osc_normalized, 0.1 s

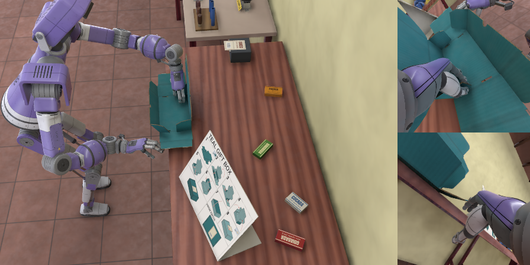R 455 -226 760, 78 -25 -58, 59 -6 81, 77, tips 15 2 126, 21 93 126, 4 95 125, -13 97 122. L 567 107 810, 1 23 -97, -8 97 23, 22, tips 16 -44 123, 22 -57 125, 4 -105 125, -13 -107 121. Base. Camera 593 -1410 2399, 3 62 -79, 100 -8 -2

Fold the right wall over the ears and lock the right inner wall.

[-0.003, 0.065, 0.111, 0.023, 0.017, 0.036, -0.23, 0.000, -0.072, -0.004, 0.000, 0.042, -0.004, -0.001, 0.015, 0.001, 0.000, 0.000, 0.000, 0.000, 0.000, 0.000, 0.000, 0.000, 0.000, 0.83, -0.002, -0.009, -0.005, 0.000, 0.000, 0.000, 0.000, 0.000, 0.000, 0.000, 0.000, 0.000, 0.000, 0.000, 0.000]
